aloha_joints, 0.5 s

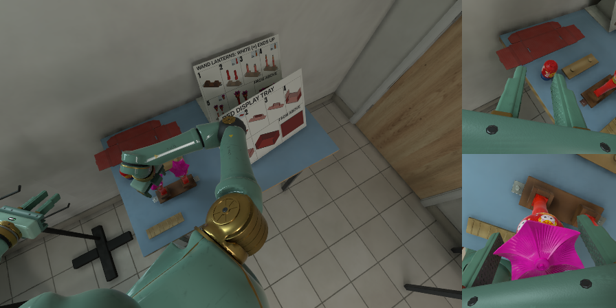R joints 56 49 -73 117 -152 110 15, 377 -212 160, 0 -1 -100, 23 -97 0, 84. L joints 63 37 -67 102 -119 47 -20, 529 20 299, 38 -75 -54, -89 -45 1, 30. Torso joints 428. Base. Camera 23 -175 997, 24 -33 -91, -78 -63 3
[1.100, 0.641, -1.174, 1.772, -2.071, 0.822, -0.344, 0.27, 0.986, 0.855, -1.268, 2.038, -2.650, 1.923, 0.263, 0.76, 0.428, 0.000, 0.000, 0.000]

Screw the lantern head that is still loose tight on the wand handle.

[1.100, 0.641, -1.174, 1.773, -2.071, 0.822, -0.344, 0.27, 1.099, 0.885, -1.243, 2.123, -2.586, 2.044, 0.254, 0.76, 0.428, 0.000, 0.000, 0.000]
